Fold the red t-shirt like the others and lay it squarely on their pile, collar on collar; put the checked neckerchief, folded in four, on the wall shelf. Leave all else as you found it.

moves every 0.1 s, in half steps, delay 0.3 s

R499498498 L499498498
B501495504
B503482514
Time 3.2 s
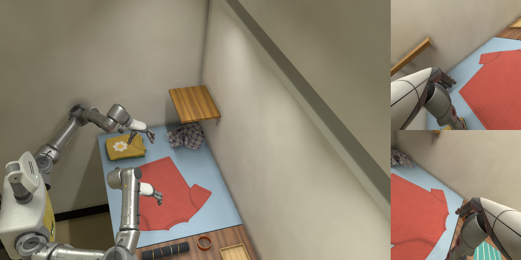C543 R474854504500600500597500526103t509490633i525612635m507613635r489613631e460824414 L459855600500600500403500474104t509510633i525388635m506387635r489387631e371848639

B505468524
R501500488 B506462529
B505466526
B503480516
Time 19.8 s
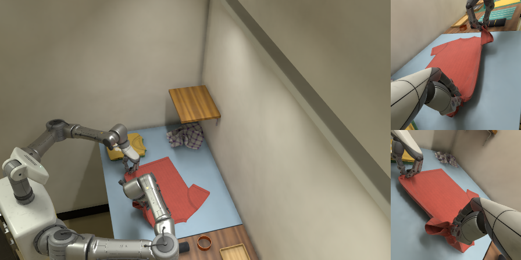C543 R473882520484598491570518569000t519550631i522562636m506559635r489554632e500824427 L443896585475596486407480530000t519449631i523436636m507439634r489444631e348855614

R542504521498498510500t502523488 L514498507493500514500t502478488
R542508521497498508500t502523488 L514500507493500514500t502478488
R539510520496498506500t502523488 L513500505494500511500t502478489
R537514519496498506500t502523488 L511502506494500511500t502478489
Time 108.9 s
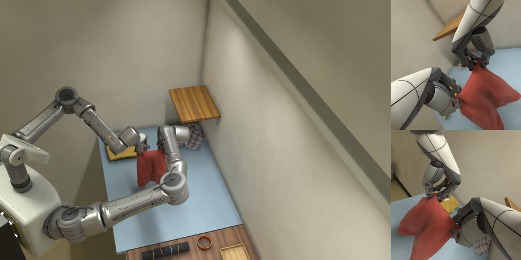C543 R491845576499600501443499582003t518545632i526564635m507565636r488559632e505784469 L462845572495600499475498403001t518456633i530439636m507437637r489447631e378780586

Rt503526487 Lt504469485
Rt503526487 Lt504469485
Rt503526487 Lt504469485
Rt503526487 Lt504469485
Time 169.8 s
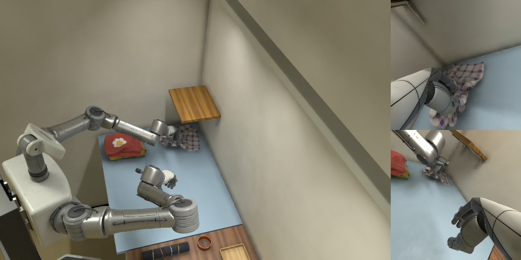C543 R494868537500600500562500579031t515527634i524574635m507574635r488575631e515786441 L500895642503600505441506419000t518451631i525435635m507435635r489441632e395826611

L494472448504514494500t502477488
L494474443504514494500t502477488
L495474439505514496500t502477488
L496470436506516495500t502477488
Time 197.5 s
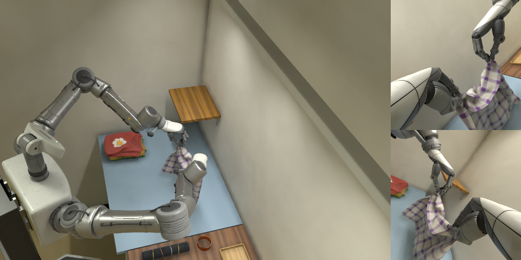C543 R532832538506596527520472594000t518549632i518562635m505555633r489554631e505761419 L511831578528596501404528496000t519450632i524436636m506440634r489443631e392765607

Rt503526486 Lt502476487
Rt503526486 Lt502476487
Rt503526486 Lt502476487
Rt503526486 Lt502476487
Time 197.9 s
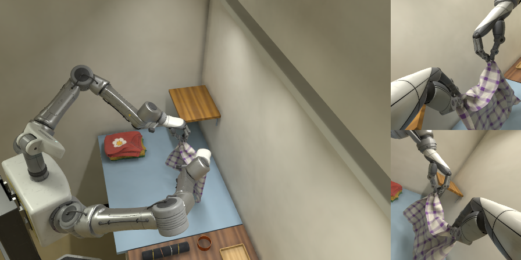C543 R535824539507595530522469593000t518549632i518562635m505555633r489554631e503756420 L513824578531595502405531495000t519451632i524436636m506440634r489443631e392761605

Rt503526486 Lt502476487
Rt503526486 Lt502476487
R494498501t503526486 Lt502476487
Rt503526486 Lt502476487
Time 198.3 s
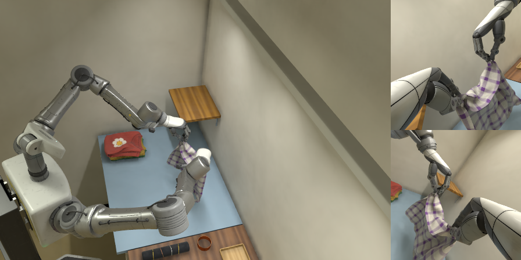C543 R535824539507595530522469593000t518549632i518562635m505555633r489554631e503756420 L513824578531595502405531495000t519451632i524436636m506440634r489443631e392761605

Rt503526486 Lt502476487
Rt503526486 Lt502476487
Rt503526486 Lt502476487
Rt503526486 Lt502476487
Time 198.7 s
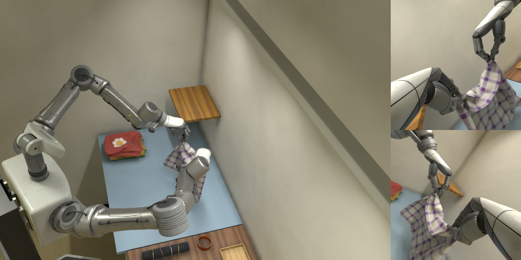C543 R535824539508595530522469593000t518549632i518562635m505555633r489554631e503756419 L513824578531595502405531495000t519451632i524436636m506440634r489443631e392761605

Rt503526486 Lt502476487
Rt503526486 Lt502476487
Rt503526486 Lt502476487
Rt503526486 Lt502476487
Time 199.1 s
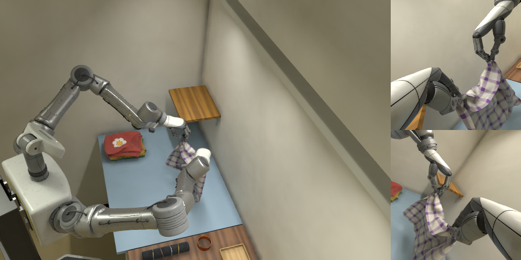C543 R535824539507595530522469593000t518549632i518562635m505555633r489554631e503756419 L513824578531595502405531495000t519451632i524436636m506440634r489443631e392761605

Rt503526486 Lt502476487
Rt503526486 Lt502476487
Rt503526486 Lt502476487
Rt503526486 Lt502476487
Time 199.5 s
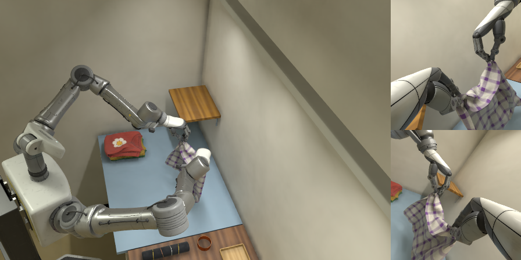C543 R535824539507595530522469593000t518549632i518562635m505555633r489554631e503756419 L513824578531595502405531495000t519451632i524436636m506440634r489443631e392761605

Rt503526486 Lt502476487
Rt503526486 Lt502476487
Rt503526486 Lt502476487
Rt503526486 Lt502476487
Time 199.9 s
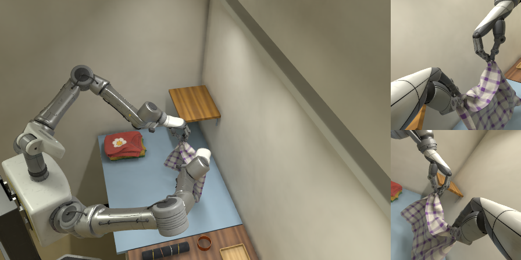C543 R535824539507595530522469593000t518549632i518562635m505555633r489554631e503756419 L513824578531595502405531495000t519451632i524436636m506440634r489443631e392761605

Rt503526486 Lt502476487
Rt503526486 Lt502476487
Rt503526486 Lt502476487
Rt503526486 Lt502476487
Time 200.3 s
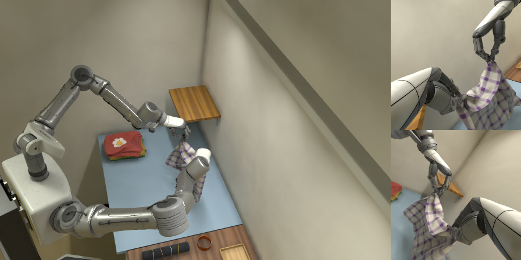C543 R535824539507595530522469593000t518549632i518562635m505555633r489554631e503756419 L513824578531595502405531495000t519451632i524436636m506440634r489443631e392761605

Rt503526486 Lt502476487
Rt503526486 Lt502476487
Rt503526486 Lt502476487
Rt503526486 Lt502476487
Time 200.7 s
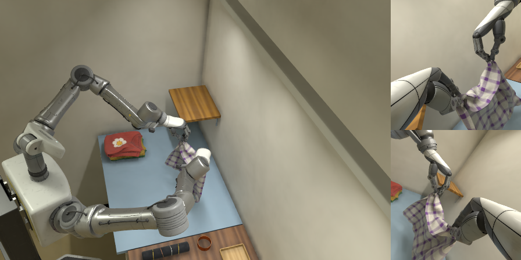C543 R535824539507595530522469593000t518549632i518562635m505555633r489554631e503756419 L513824578531595502405531495000t519451632i524436636m506440634r489443631e392761605

Rt503526486 L496498500t502476487
R490498493t503526486 L485498496t502476487
R481498487498500501500t503526486 L472498491499500503500t502476487
R474500481496500502500t503526486 L464498488500498504500t502476487
R472498477495502502500t503526486e495496489 L461498487500498504500t502476487
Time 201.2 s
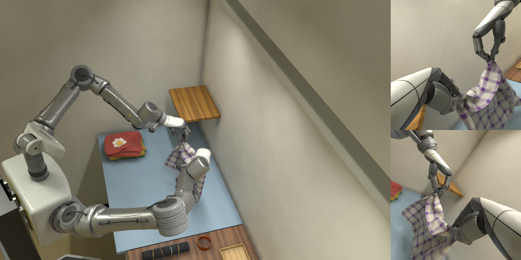C543 R535824539507595530522469593000t518549632i518562635m505555633r489554631e503756419 L513824578531595502405531495000t519451632i524436636m506440634r489443631e392761605

R472500477495502502500t503526486 L460500483499500507500t502476487
R472502477494502501500t503526486 L460502483499498507500t502476487
R470502476492502501500t503526486 L460502483501498506500t502476487
R467502475493500503500t503526486 L459502481501498506500t502476487
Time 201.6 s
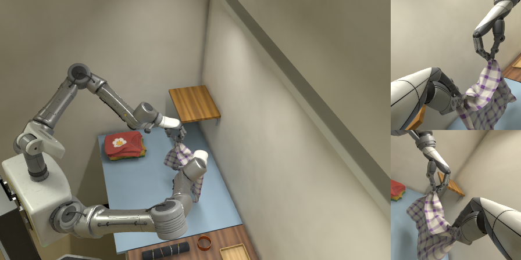C543 R531824535507596528522472593000t518549632i518562635m505555633r489554631e502756416 L507824576529596502404529494000t519451632i524436636m506440634r489443631e388759606

R466502473493500503500t503526486e496508482 L458502479499498507500t502476487e490478492
R466504473492502501500t503526486e498510481 L458504479500498509500t502476487
R467506471492502501500t503526486 L462506480500500509500t502476487
R465506472492502501500t503526486 L464506479500498509500t502476487
